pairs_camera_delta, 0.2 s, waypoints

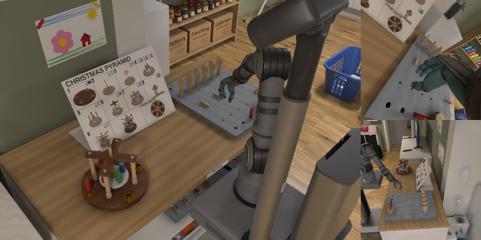R 186 -89 1445, 0 83 56, -56 -46 69, 24, tips 13 21 105, 20 58 106, 6 57 105. Base. Camera 971, 1 -78 -63

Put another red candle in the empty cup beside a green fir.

position x=+73 y=+3 z=+18 rotation rx=+1.0 ry=+0.1 rz=-0.1 grip=+1 thumb thumb_x=+0 thumb_y=+0 thumb_z=+0 index index_x=+0 index_y=+0 index_z=+0 middle middle_x=+0 middle_y=+1 middle_z=+0 | base forward=+0 left=+0 turn_left=+0.0
